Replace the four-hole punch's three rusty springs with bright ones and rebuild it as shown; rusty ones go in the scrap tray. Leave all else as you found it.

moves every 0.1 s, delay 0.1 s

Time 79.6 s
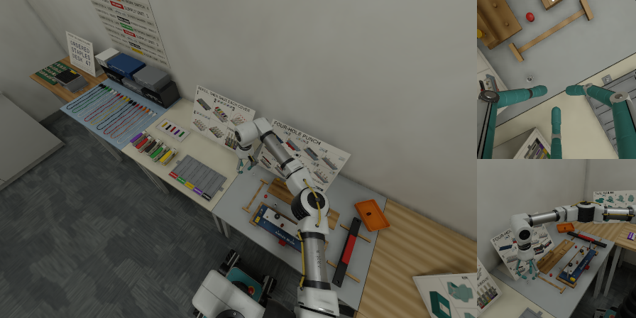C558 R509726374500600500400500505033t500477700i519512700m480511700e559659301

R526535514
R528543515
R526546515
R523544512
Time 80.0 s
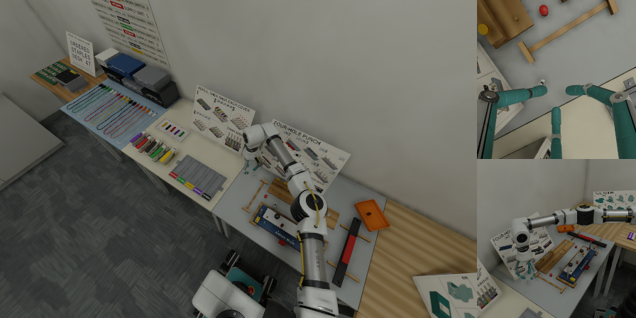C558 R518738379500600500400500505033t500477700i519512700m480511700e560663300

R517536508
R511527505
R505516502
hold
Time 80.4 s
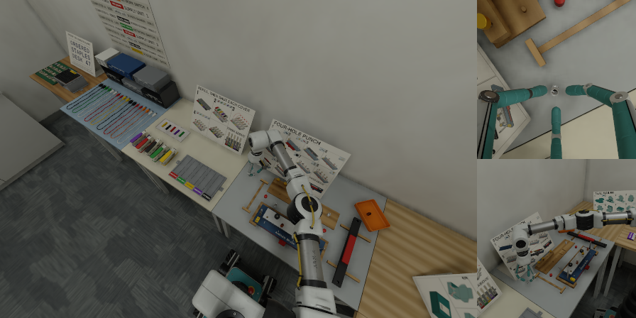C558 R524750382500600500400500505033t500477700i519512700m480511700e558670300

hold
hold
hold
R499505499
R499511500
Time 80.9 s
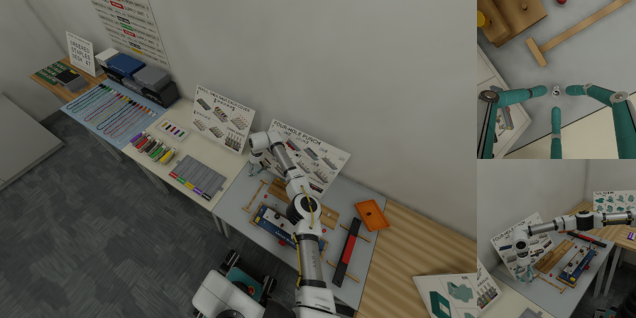C558 R524752383500600500400500505033t500477700i519512700m480511700e558671300

R498516500
R498516500
R499511499
hold
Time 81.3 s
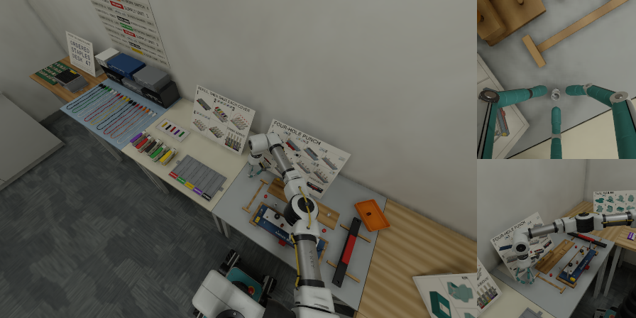C558 R524756383500600500400500505033t500477700i519512700m480511700e555673300

hold
R500500499
hold
hold
Rt500510500i491494500m509495500
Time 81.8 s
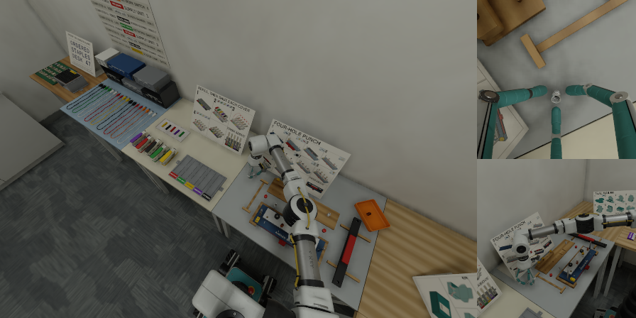C558 R524758383500600500400500505033t500477700i519512700m480511700e555674300

hold
Rt500510499i492495499m509496500
hold
Rm502499500
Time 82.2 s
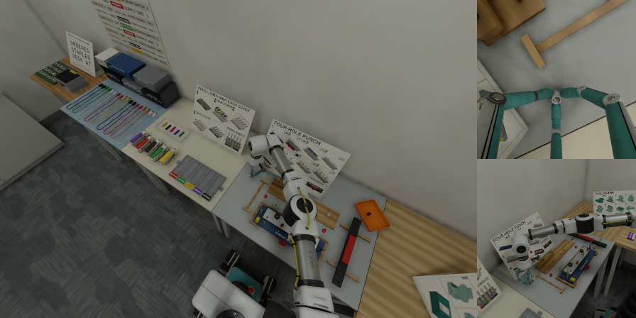C558 R524758383500600500400500505013t500487700i511506700m489506700e555674300

Rt500503499i497498499m503498499
Rt500504499i495498499m504497498
Rt500505499i494497499m505496498
Rt500505500i493496499m506495498
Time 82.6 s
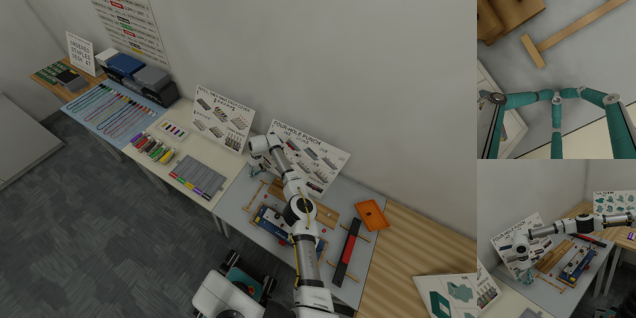C558 R524758383500600500400500505012t500488699i511506700m489506700e555674300

Rt500506500i492495499
Rt500506499i492495498m508495498
hold
hold
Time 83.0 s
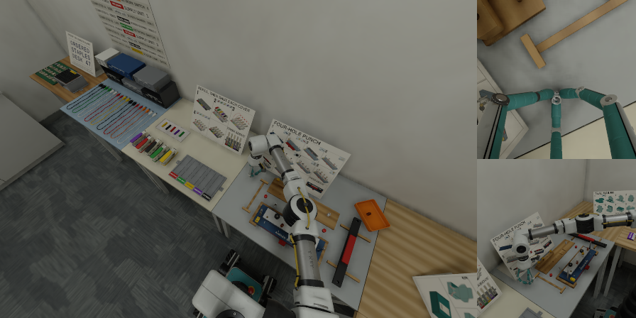C558 R524758383500600500400500505010t500489701i510506701m489506700e555674300

R499491498
R500482496
R502469487
R505460476
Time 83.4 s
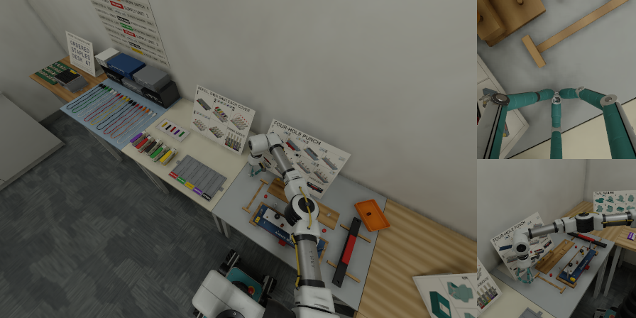C558 R524755383500600500400500505010t500489701i510506701m490506700e556673300

R507456463500500501500
R510457451
R511461443
R512465439
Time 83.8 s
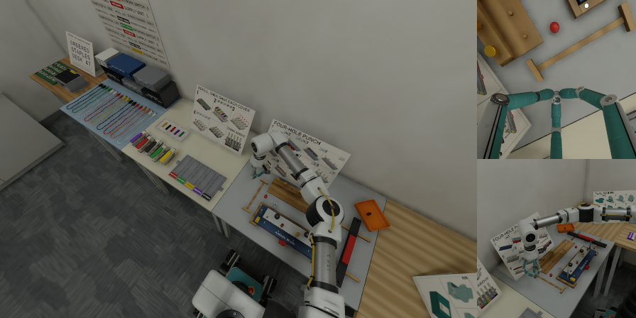C558 R526743373500600501400500505010t500489701i510506701m490506700e574668296

R513470436
R513474434
R513480433
R513485432
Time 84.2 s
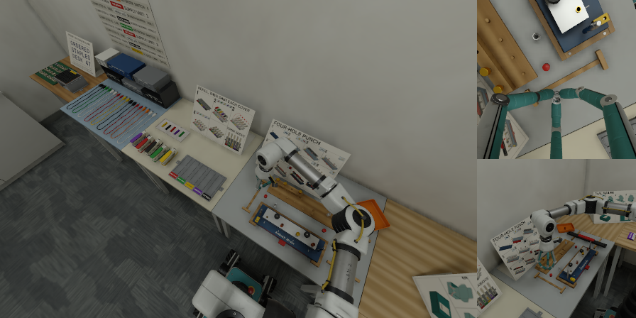C558 R531731350500600502400500505010t500489701i510506701m490505700e593664288

R512494431
R512503433
R510517442
R508528453
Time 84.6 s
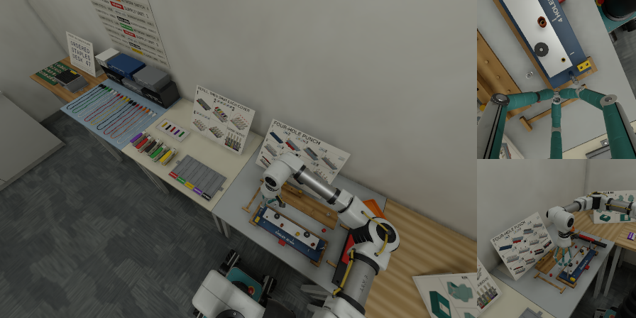C558 R535730327500600502400499505010t500489701i510506701m490506700e607664278

R504532469
R501529483
R499519493
hold
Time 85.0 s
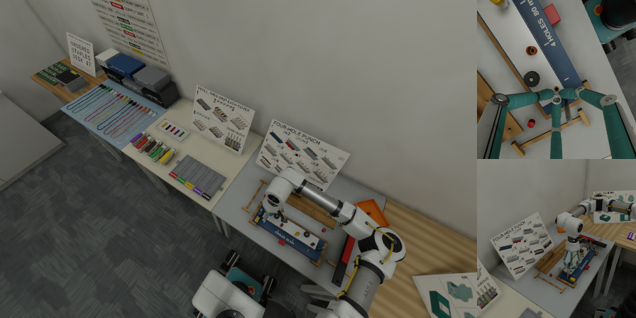C558 R537739318499600501400499505010t500489701i510506701m490505700e613670272

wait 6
R498500500
hold
hold
R499499500
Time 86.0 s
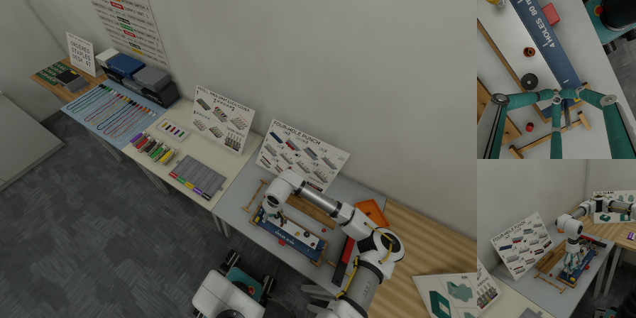C558 R537741317499600500400499505010t500489701i510506701m490505700e613671272

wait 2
R502503498504500506500
R506506497508500512500
R508508495509500514500
R506506496508500512500
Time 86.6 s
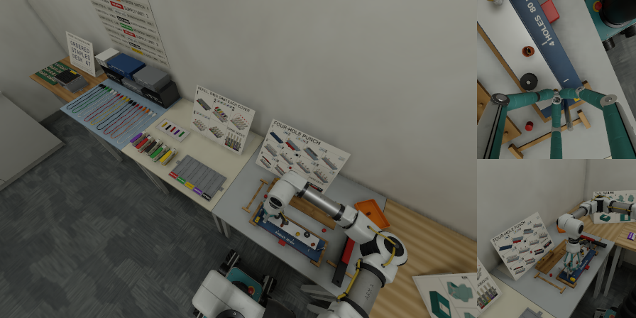C558 R538743317494600504400494505010t500489701i510506701m490505700e617674267

R501505498505500508500
R498503500
R495502503500500499500
R493501504497500495500
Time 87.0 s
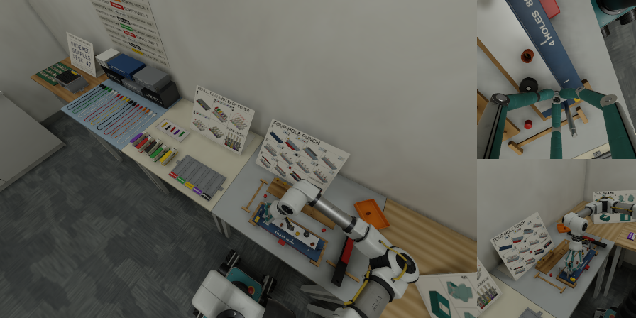C558 R538745317483598511402482504010t500489701i510506701m490505700e622678259

R493501504494500490500
R493501503492500487500
R495501502493500489500
hold
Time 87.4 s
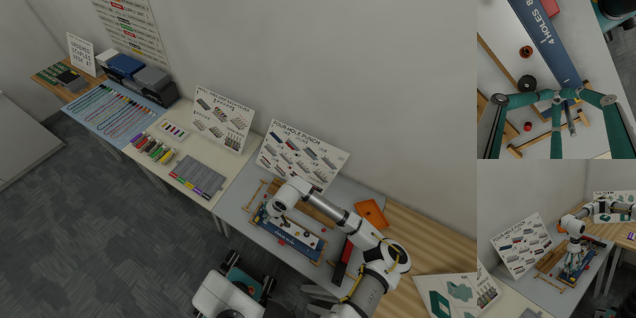C558 R537745318491599505401491505010t500489701i510506701m490505700e617676266

hold
Rt500501497i499500497m501500498
Rt500500497i501501497
Rt500500497i502501498m502501497
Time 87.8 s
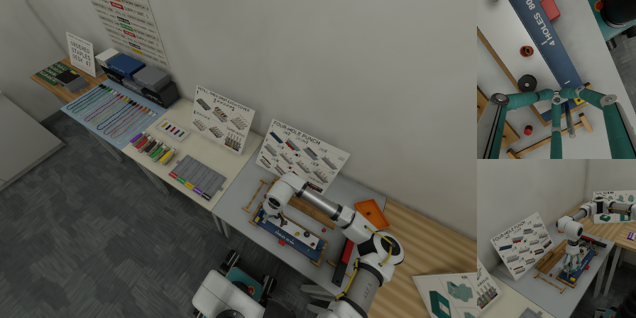C558 R537746318497600502400497505011t500489700i510506701m490506700e614675270

Rt500502498i499500498m503500497
Rt500501500i499499500m501499500
Rt500500501m499499501
Rt500499501i500500501m498500502
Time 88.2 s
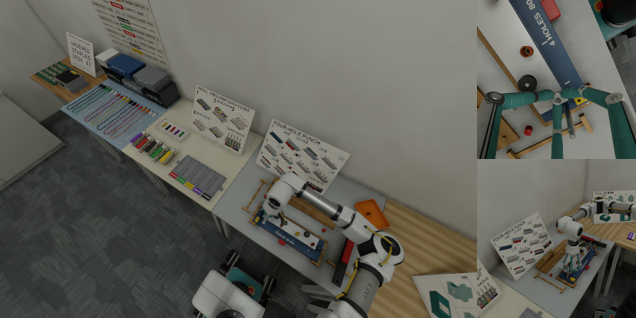C558 R537746318497600502400497505012t500488697i512507698m490507698e614675270

Rt500498500i501501500
R499498499t500497500i502501500m498501500
R499497500t500495500i504503500m495502499
R499493499t500493501i506504501m493504500
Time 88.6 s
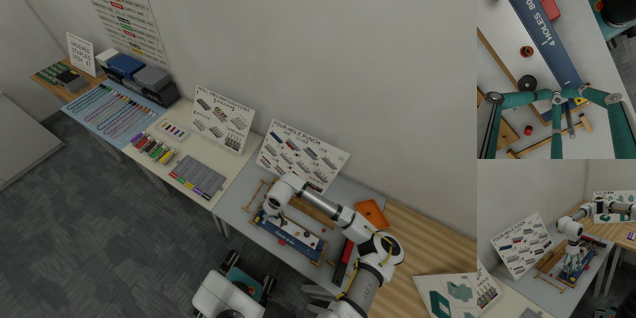C558 R537746318497600502400497505016t500486698i513507699m488507700e614675270

R499488499t500494501
R503480497500500499500i504502500
R509471493t500498500
R518467487499500499500i501500500
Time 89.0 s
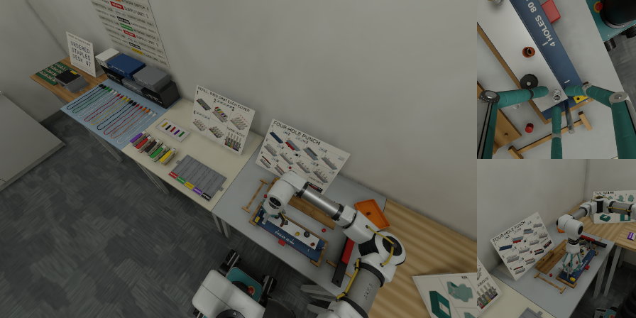C558 R537742317497600502400497505030t500479699i518511700m481511700e615673270

R527469481499500499500
R531480478
R531494479499500498500
R526512482
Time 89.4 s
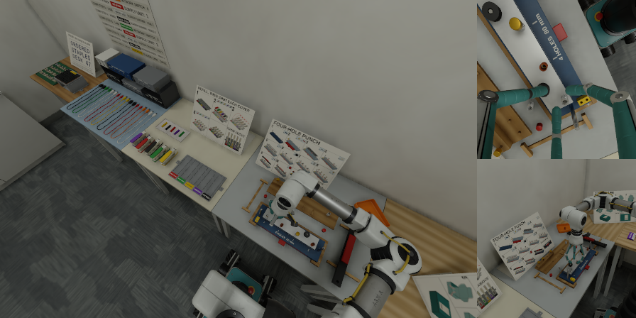C558 R544733313498600501400498505032t500478699i520511700m481511700e621668263

R518527487
R511532492499500499500
R505529496
R501521498
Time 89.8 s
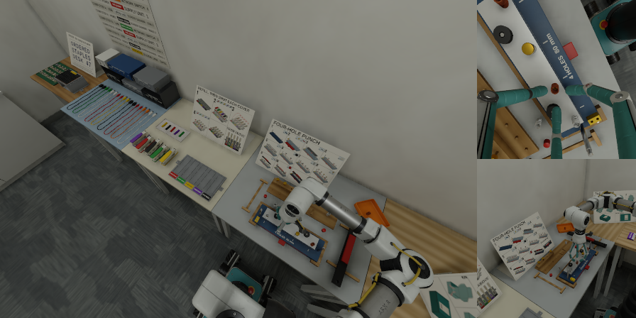C558 R553738308499600501400499505032t500478699i520511700m481511700e625671256

hold
R498504500
hold
hold
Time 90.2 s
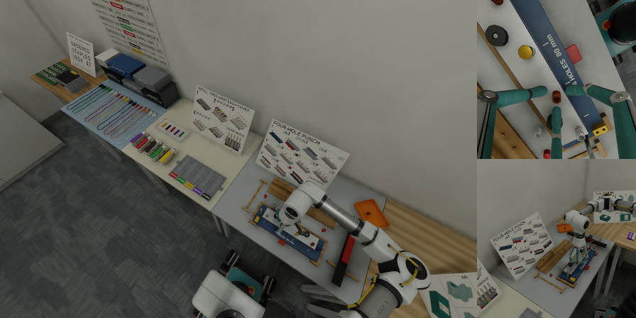C558 R554745307500600500400500505032t500478699i520511700m481511700e625674255

hold
Rt500508501i491495500m509495500
hold
Rt500509500i492495500m508495500
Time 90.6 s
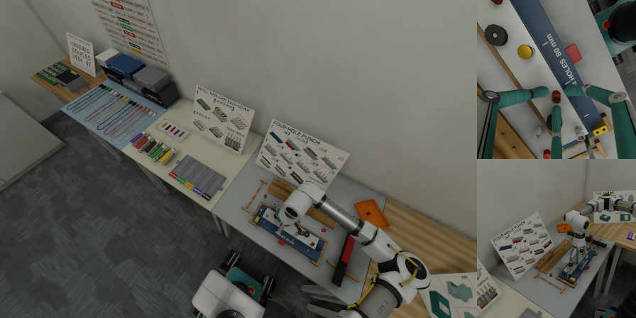C558 R553745307500600500400500505022t500482700i515509700m485509700e625674255

hold
Ri498499500
Rt500505499i497498499m502498499
Rt500507499i495497499m503498499
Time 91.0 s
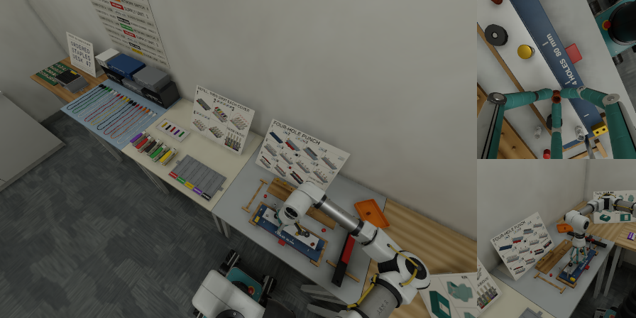C558 R553745307500600500400500505013t500487700i511506700m489506700e625674255

Rt500508498i494496498m504497498
Rt500508498i493495497m506496497
Ri492494497m507495497
Rt500506497i491493496m508495497
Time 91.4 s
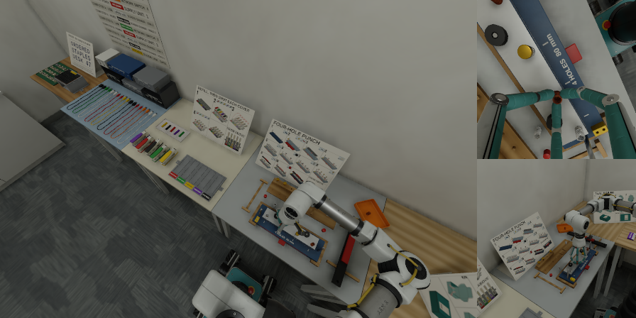C558 R553745307500600500400500505010t500490700i510507700m489506700e625674255

hold
hold
hold
R500491500
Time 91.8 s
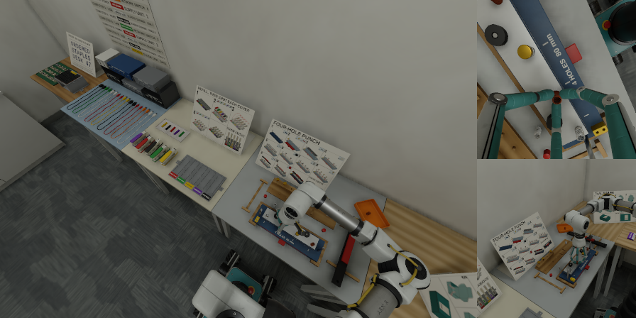C558 R553745307500600500400500505010t500489699i510506700m489506700e625674255

R503483500
R515473501500502500500
R529469502500503500500
R546471503500505499500
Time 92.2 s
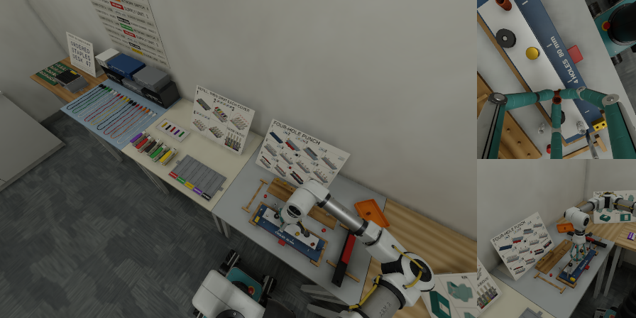C558 R557739307500600500400500506010t500489699i510506700m489506700e627672254

R556477504499505500500
R563484504499505500500
R567489505500505500500
R568494504500505499500
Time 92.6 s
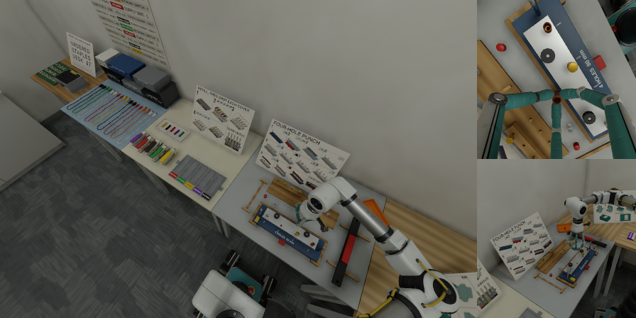C558 R573732309499600500401499511010t500489699i510506700m489506700e632667243

R568497504500505499500
R568499505500505499500e509494470
R568500505500506499500
R568502505500506499500
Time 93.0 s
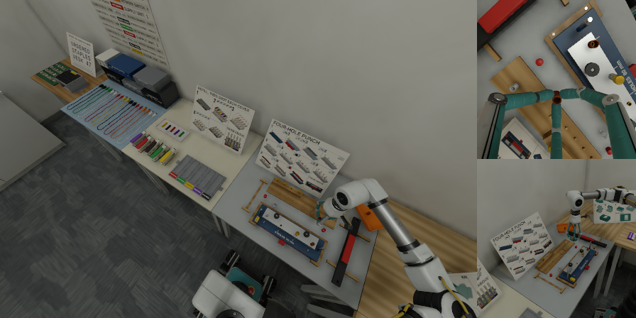C558 R596731310499600500401499517010t500489699i510506700m489506700e636665232

R568504504500506499500
R568505505501505499500
R568506505501505499500
R568507505501505499500
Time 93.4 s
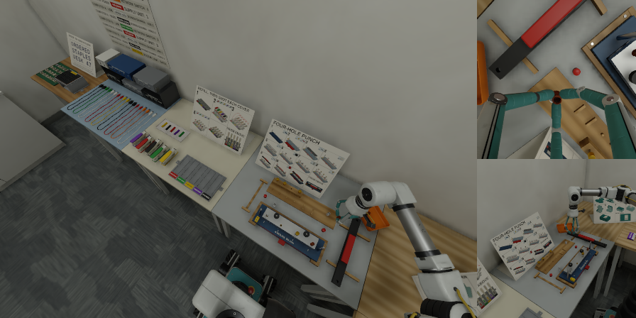C558 R622733313499600500403499524010t500489699i510506700m489506700e638665226

R568509504500505499500
R567510504500505499500
R567511504500505499500
R566512505501506499500
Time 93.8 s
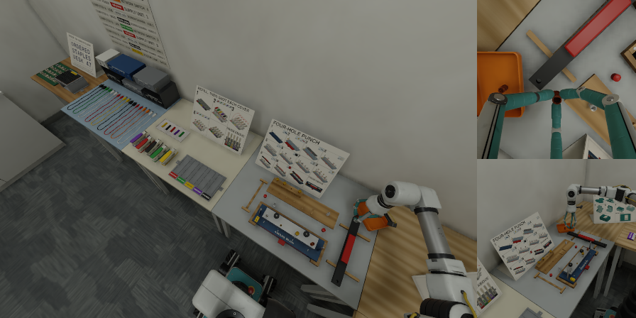C558 R645737314499600499405499530010t500489699i510506700m489506700e637665226

R565514505501506499500
R562516504500505498500
R557517504500504498500
R544517503500504498500
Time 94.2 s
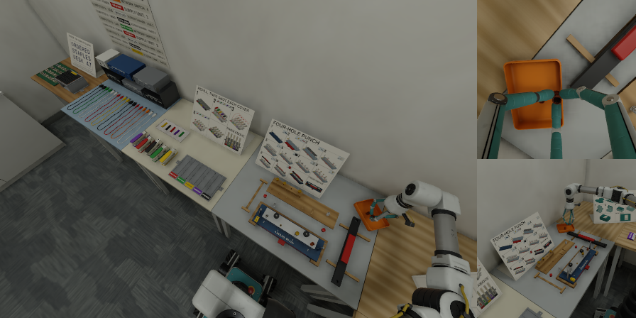C558 R665741316498600500406499535010t500489699i510506700m489506700e636667232

R529516501
R515510501
R505505500
hold
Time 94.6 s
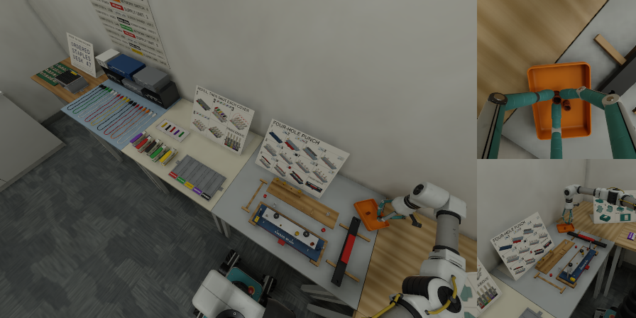C558 R677747317499600499408500538010t500489699i510506700m489506700e633668239

hold
hold
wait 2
R498497500
hold
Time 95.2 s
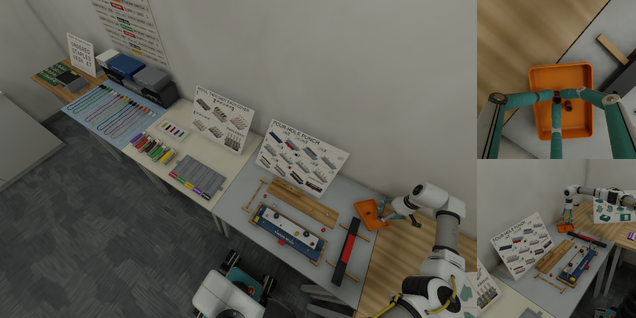C558 R678748317500600500408500539010t500489699i510506700m489506700e633668239

hold
hold
R498506497
R498515496
R498522496
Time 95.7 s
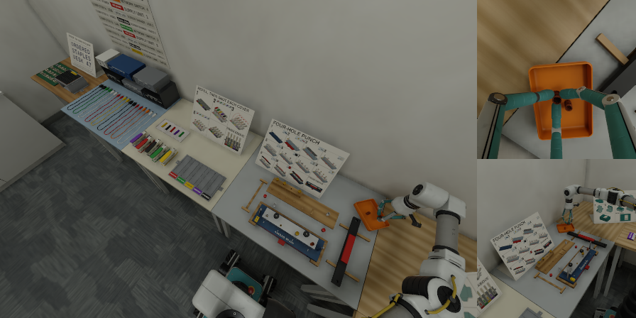C558 R678748317500600500408500539010t500489699i510506700m489506700e633669239

R499523498
R498517499
hold
hold
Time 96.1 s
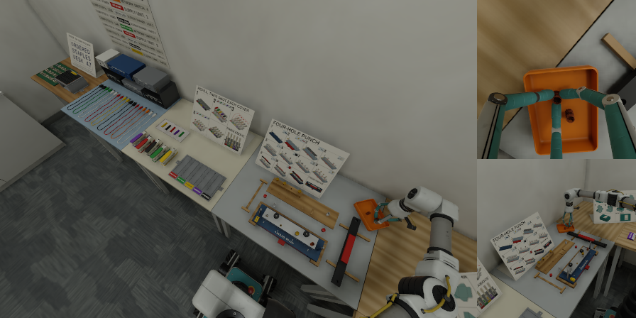C558 R678756316500600499408500539010t500489699i510506700m489506700e632672239

hold
hold
Rt500500501i500499500m501500500
R499497499t500501500i500500501m500500501
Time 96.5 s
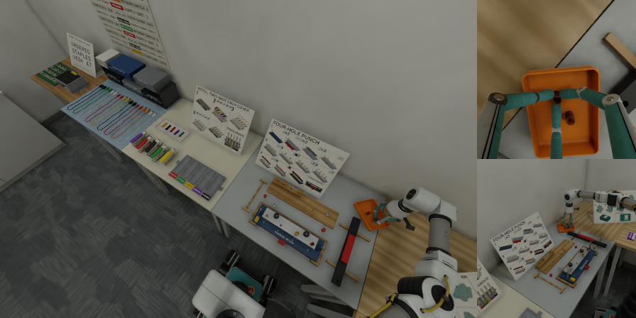C558 R678757316500600500408500539010t500489699i510506700m489506700e632672239

R499496499t500499500i501500500m499500500
R498495499t500499499i501501499m499501499
R497490500500498500500t500498499i502501499m498501499
R494482500500496500500t500497500
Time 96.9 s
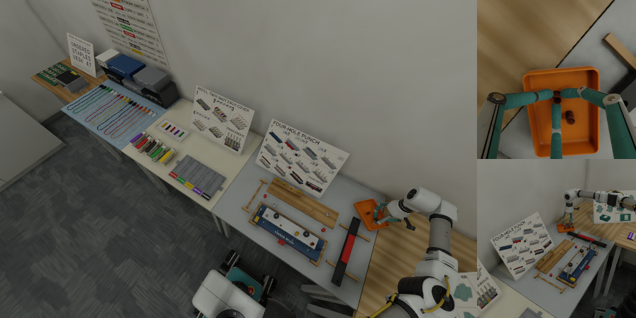C558 R678756316500600500408500539014t500487699i511507700m488507700e633672239

R484472502500492500500t500492500i507504500m493504500
R473465503501488500500t500492501i507504500
R458465506500484500500t500494500
R447468508500482500500i502501500
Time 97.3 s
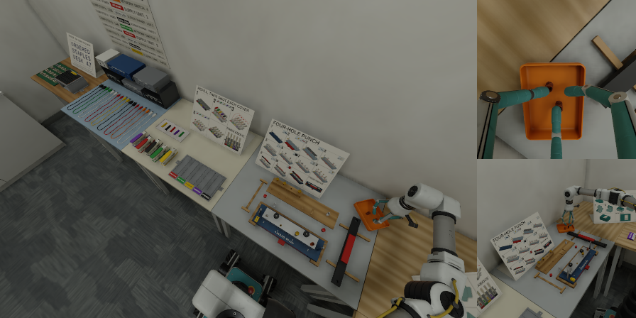C558 R672747317500600500404500529030t500479699i518511700m481511700e634669236

R439475509500481500500t500499500
R435481509500481501500e502494495
R434485509500481501500e501495500
R433489510499481501500
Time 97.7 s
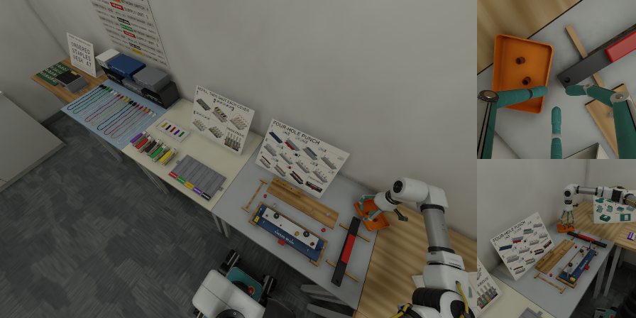C558 R653739320501600501400501507032t500478699i519512700m481511700e636666232

R432493511499481501500
R432494511500481501500
R432496510500481501500
R432498510500481500500
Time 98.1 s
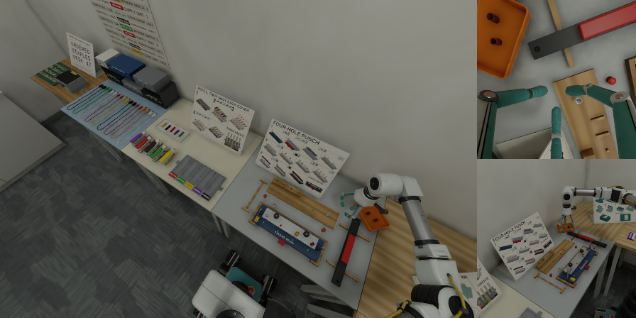C558 R631737324500600500401500485032t500478699i519512700m480511700e635665234

R432500510500481500500
R432501510500481500500
R432503510500481501500
R433504510499481501500
